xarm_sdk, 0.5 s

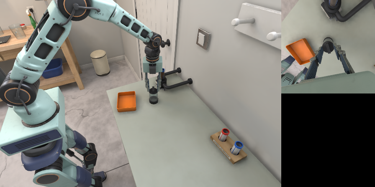R 573 52 109, -1 0 -100, 91 -41 -1, 44. Base. Camera 304 -581 697, 21 71 -67, 93 -36 -8
arm.set_servo_cartesian([573.3, 51.8, 109.4, -179.7, 0.2, 65.5])
arm.set_gripper_position(268)
base.move(0.0, 0.0, 0.0)

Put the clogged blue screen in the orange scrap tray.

arm.set_servo_cartesian([576.7, 55.3, 134.4, -180.2, -0.7, 64.1])
arm.set_gripper_position(297)
